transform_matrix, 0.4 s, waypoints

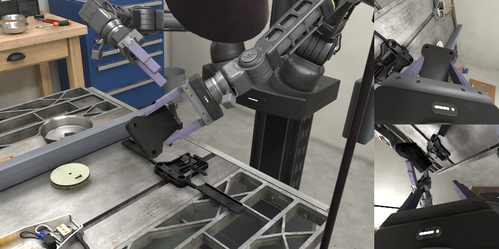R 588 29 211, -13 86 -49, -61 -46 -64, 96. L 682 138 137, 66 -52 -55, 28 -50 82, 76. Camera 1210 740 567, -63 -61 -47, -70 71 2
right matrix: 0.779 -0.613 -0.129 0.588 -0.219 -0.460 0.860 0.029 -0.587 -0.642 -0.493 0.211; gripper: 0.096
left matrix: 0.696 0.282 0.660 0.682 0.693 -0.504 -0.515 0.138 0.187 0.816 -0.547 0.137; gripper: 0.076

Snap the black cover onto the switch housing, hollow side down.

right matrix: 0.769 -0.610 -0.191 0.582 -0.186 -0.499 0.846 0.026 -0.612 -0.615 -0.497 0.213
left matrix: 0.726 0.209 0.655 0.665 0.564 -0.727 -0.393 0.146 0.394 0.655 -0.646 0.128; gripper: 0.066
